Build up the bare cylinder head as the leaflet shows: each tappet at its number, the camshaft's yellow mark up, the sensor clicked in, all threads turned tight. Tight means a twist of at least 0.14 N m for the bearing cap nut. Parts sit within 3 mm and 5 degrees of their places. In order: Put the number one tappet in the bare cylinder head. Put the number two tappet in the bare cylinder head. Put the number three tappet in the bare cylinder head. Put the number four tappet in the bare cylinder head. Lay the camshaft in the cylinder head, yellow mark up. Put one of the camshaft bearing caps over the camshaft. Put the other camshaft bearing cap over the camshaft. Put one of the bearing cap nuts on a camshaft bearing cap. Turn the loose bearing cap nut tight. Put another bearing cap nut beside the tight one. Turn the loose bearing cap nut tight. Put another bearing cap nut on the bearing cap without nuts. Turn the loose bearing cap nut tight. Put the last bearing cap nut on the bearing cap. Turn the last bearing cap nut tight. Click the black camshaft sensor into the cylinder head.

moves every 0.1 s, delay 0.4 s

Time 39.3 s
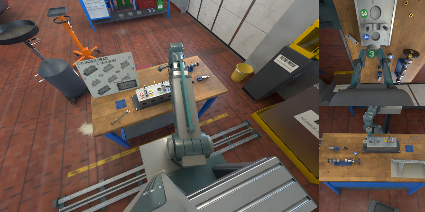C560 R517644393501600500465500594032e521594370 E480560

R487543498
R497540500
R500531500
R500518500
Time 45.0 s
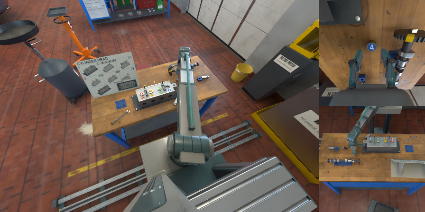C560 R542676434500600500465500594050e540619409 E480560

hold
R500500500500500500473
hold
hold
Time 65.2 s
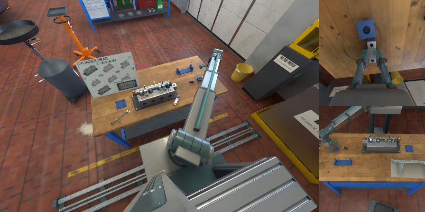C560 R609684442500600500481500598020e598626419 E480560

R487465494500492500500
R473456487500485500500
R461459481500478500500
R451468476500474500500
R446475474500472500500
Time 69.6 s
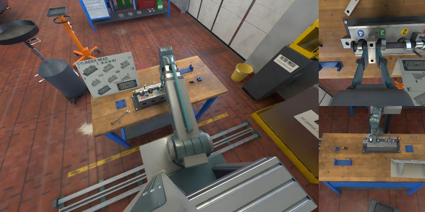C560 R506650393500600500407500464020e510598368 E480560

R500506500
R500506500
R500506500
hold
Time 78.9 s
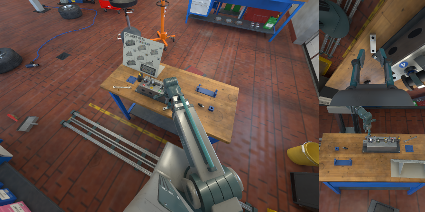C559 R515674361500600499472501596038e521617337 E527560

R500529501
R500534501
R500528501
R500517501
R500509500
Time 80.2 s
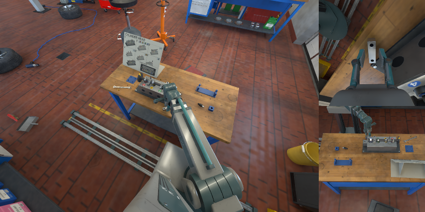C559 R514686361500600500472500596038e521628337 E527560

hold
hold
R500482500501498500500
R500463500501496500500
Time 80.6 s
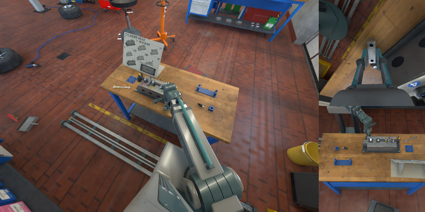C559 R514686361500600499472500596020e521628337 E527560

R500446500500491500500
R500440500500487500500
R499438502500484500500
R497438504500483500500
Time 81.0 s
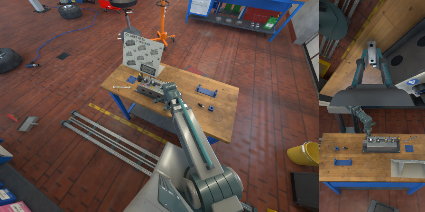C559 R514683361500600500471500596020e521627337 E527560

R491442512499482499500
R485448522499482499500
R476460534499482500500
R470472542500483500500
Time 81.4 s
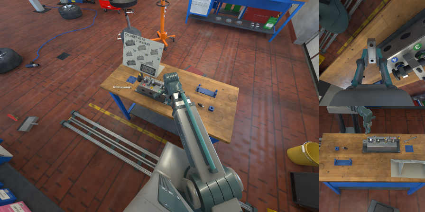C559 R514662362500600501457499590020e521611337 E527560

R466484548500483500500
R464493551500483500500
R463498552500483500500
R464499552500483501500
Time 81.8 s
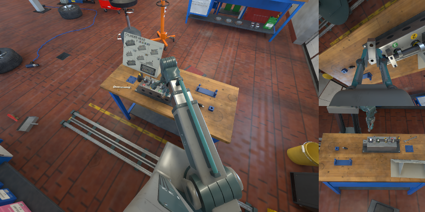C559 R508645370500600500439500579020e517595345 E527560

R464500551500483501500
R464501550500483501500
R467504547501485500500
R470506541501487500500
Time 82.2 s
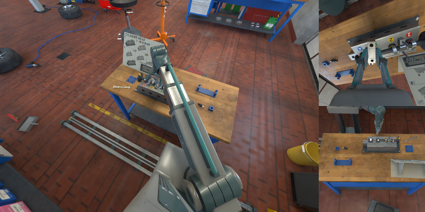C559 R496642387501600499424501565020e505591362 E527560

R478509531
R485512521
R493510511500499500500
R497505504
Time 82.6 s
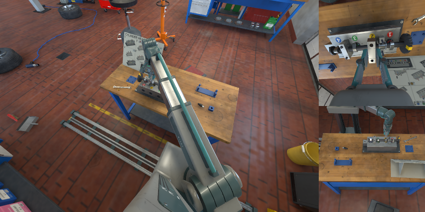C559 R484643405500600499413500548020e494591380 E527560

hold
hold
hold
R500501500
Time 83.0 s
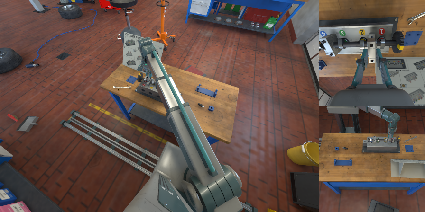C559 R478647412500600500410500544020e488594389 E527560

R500503500
R500505500
R500506500
R500506500
R500506500
R500507500
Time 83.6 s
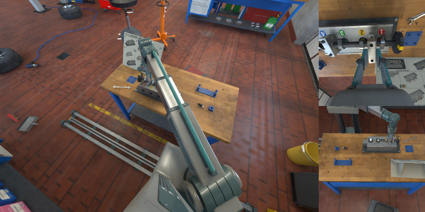C559 R478647412500600500410500544020e487594389 E527560

R500507500
R500507500
R500506500
R500506500
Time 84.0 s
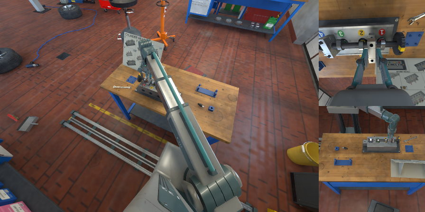C559 R478649412500600500410500544020e487596389 E527560

R500506500
R500506500
R500507500
R500507500
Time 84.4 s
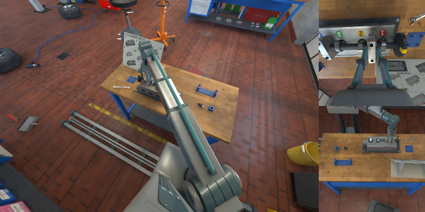C559 R478652412500600500410500544020e487599389 E527560

R500507500
R500507500
R500506500
R500504500
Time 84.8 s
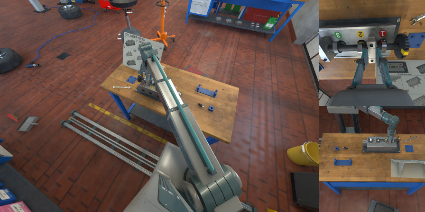C559 R478654412500600500410500544020e487601389 E527560

hold
hold
R500500500
R500500500500500500510
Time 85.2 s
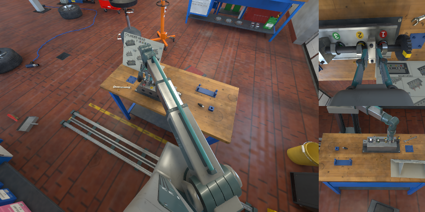C559 R478657412500600500410500544020e487603389 E527560

hold
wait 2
R500497500
R500482500500497500500
R502467501500493500496
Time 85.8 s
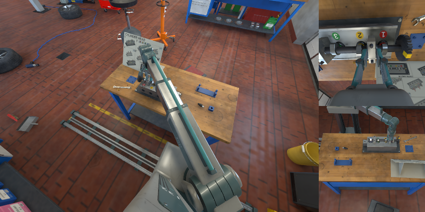C559 R478657412500600500410500544026e487603389 E527560

R511463507500485500500
R523473514500479500500
R534496522500476500500
R539516525500475500500
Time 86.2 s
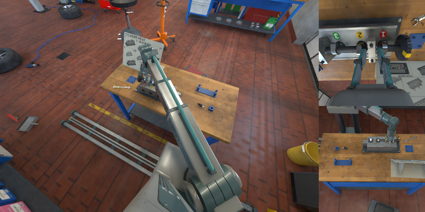C559 R478655412500600500410500543030e488601389 E527560

R542530527500475500500
R543534527500474500500
R543535527500474500500
R541536527500474500500
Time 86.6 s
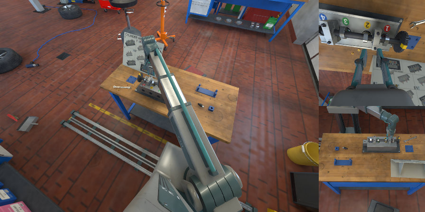C559 R485646416500600500403500523026e493593393 E527560

R535542523501475500500
R527547517501476500500
R516547509501482500500
R507542504500488499500
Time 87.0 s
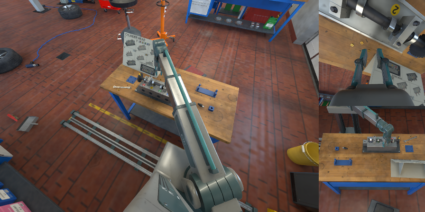C559 R500657425500600499400500491026e506603402 E527560

R502527502
R500513501
R500503500
hold
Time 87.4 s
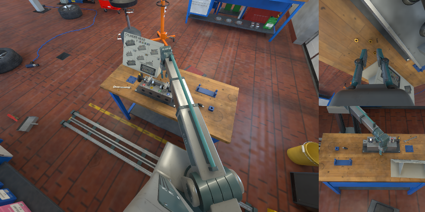C559 R510672432499600500407499463026e515616408 E527560

hold
R500513499
R501526497500499500500
R501531497
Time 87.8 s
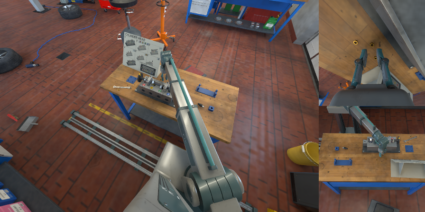C559 R511679433500600500409500459026e515622408 E527560

R501526498
R500516499
R500509500
hold
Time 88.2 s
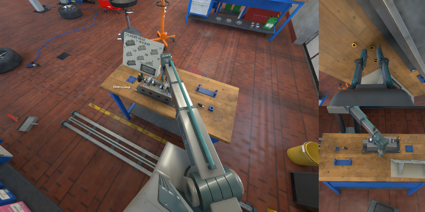C559 R511685432500600500409500459026e515626408 E527560

hold
hold
R500500500500500500481
hold
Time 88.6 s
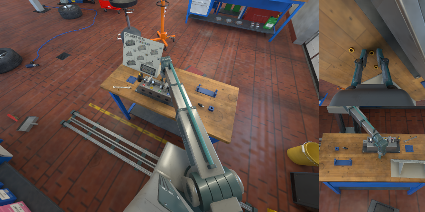C559 R511690432500600500409500458026e515632407 E527560

hold
hold
hold
hold
hold
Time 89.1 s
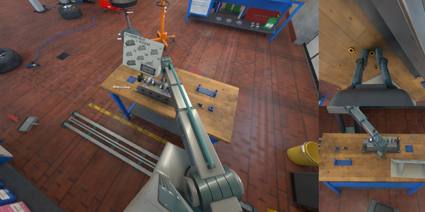C559 R511691432500600500409500458017e515632407 E527560

hold
R501483497500495500500
R501467494500488500500
R502454488500473501500
R502452482500460500500
R503454477500450500500
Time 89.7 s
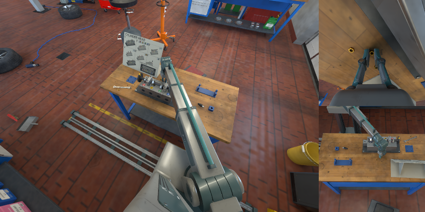C559 R511690432500600500409500458013e515632407 E527560

R503456473500447500500
R504458470500446500500
R504460469500446500500
R504461467500446500500
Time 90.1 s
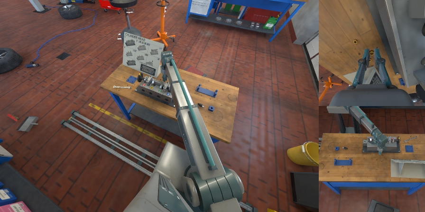C559 R511675427500600500429500430013e516620404 E527560

R504462466499447500500
R505466464499450500500
R505474465499457500500
R504490472500471500500
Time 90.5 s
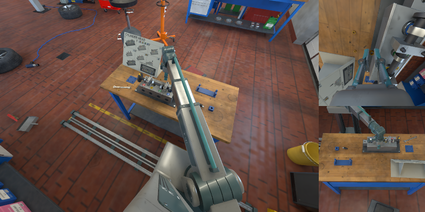C559 R513660417500600501487501401013e517607394 E527560

R502505482
R501510491
hold
hold
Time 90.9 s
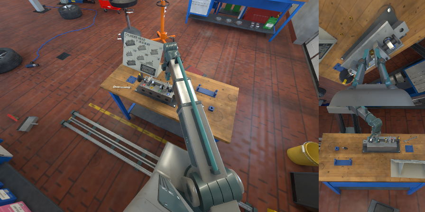C559 R514649405500600500543500410013e519597382 E527560

hold
hold
R500502500
R500503500
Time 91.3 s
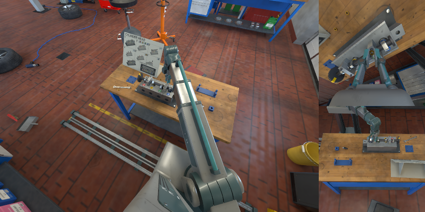C559 R515651401500600500549500413013e520598377 E527560

R500505500
R500505500
R500505500
R500505500
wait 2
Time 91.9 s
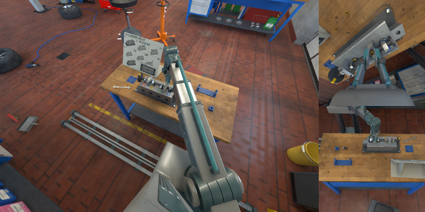C559 R515652401500600500549500413013e520599377 E527560

R500501500500523500500
R500500500500546500500
R500500500500563500500
R500500500500567500500
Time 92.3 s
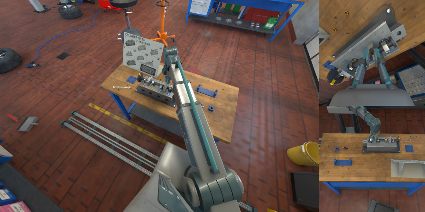C559 R515654401500600500549500413013e520600377 E527560

R500500500500568500500
R500500500499568500500
R500500500499568500500
R500500500500568500500
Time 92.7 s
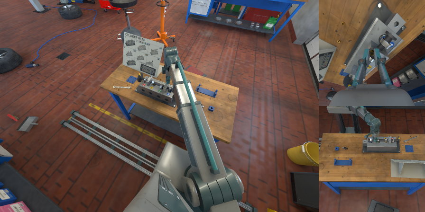C559 R515654401500600500509500400013e520600377 E527560

R500500500500568500500
R500500500500568500500
R500500500500568500500
R500500500500568500500
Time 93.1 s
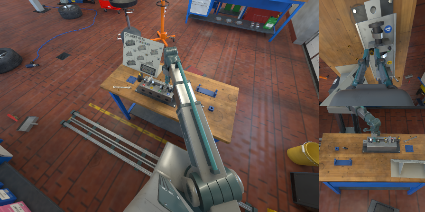C559 R515654401500600500433500426013e520600377 E527560

R500500500500568500500
R500500500500568500500
R500500500500568500500
R500500500500568500500
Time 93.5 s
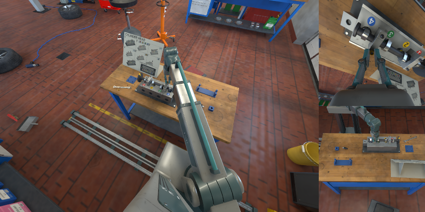C559 R515654401500600500400500499013e520600377 E527560

R500500500500568500500
R500500500500568500500
R500500500500568500500
R500500500500569500500
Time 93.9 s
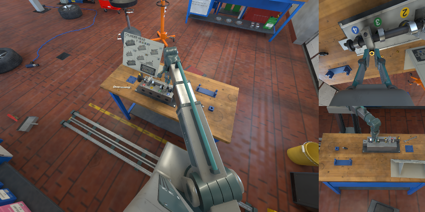C559 R515654401500600500432500573013e520600377 E527560

R500500500500569500500
R500500500500565500500
R500500500500545500500
R500500500500523500500
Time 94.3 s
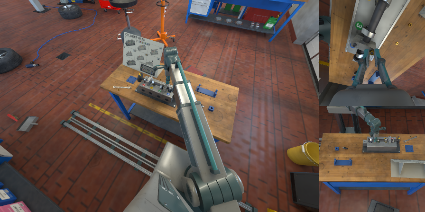C559 R515654401500600500507500600013e520601377 E527560

hold
hold
hold
R500500500500500500510
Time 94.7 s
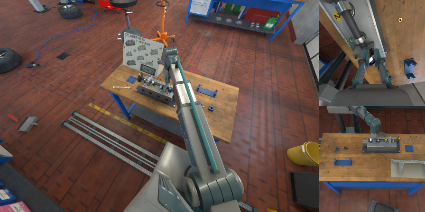C559 R515654401500600500574500567013e520601377 E527560

R500500500500500500509
hold
hold
R500500500500496500500
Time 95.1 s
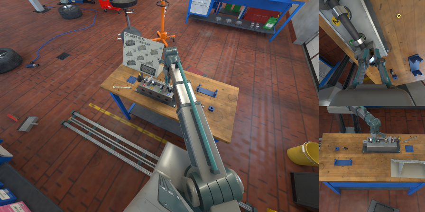C559 R515654401500600500578500563013e520601377 E527560

R500500500500477500500
R500500500500455500500
R500500500500439500500
R500500500500433500500
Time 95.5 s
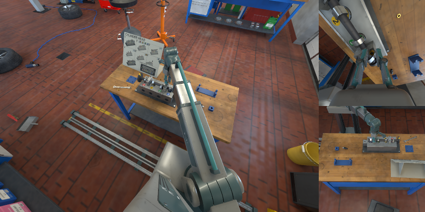C559 R515654401500600500578500563022e520601377 E527560

R500500500500431500500
R500500500500431500500
R500500500500431500500
R500500500500431500500
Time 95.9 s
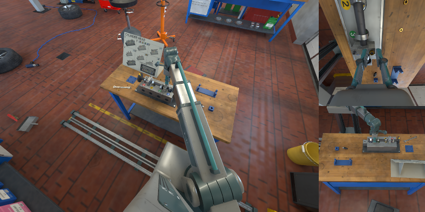C559 R515654401500600500535500593022e520601377 E527560

R500500500500431500500
R500500500500431500500
R500500500500431500500
R500500500500431500500
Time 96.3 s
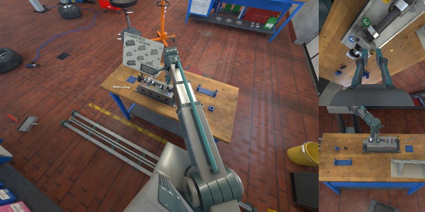C559 R515654401500600500454500589022e520601377 E527560

R500500500500431500500
R500500500500431500500
R500500500500431500500
R500500500500431500500
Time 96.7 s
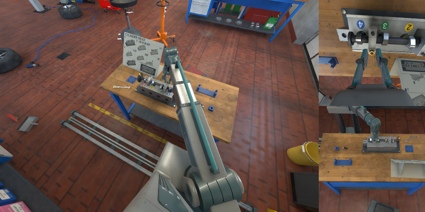C559 R515654401500600500403500525022e520601377 E527560

R500500500500431500500
R500500500500431500500
R500500500500431500500
R500500500500435500485
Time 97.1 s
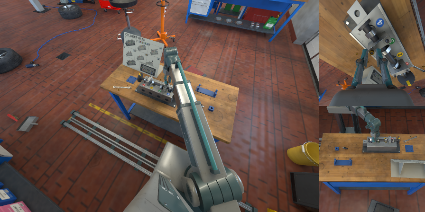C559 R515654401500600500416500445022e520601377 E527560

R500500500500454500500
hold
R500500500500495500500
R500500500500506500500
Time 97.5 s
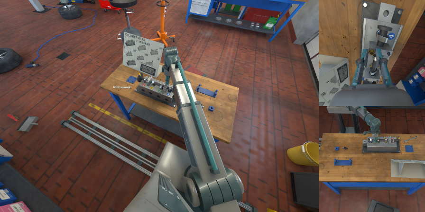C559 R515654401500600500485500401022e520601377 E527560

R500500500500526500500
R500500500500547500500
R500500500500562500500
R500500500500567500500
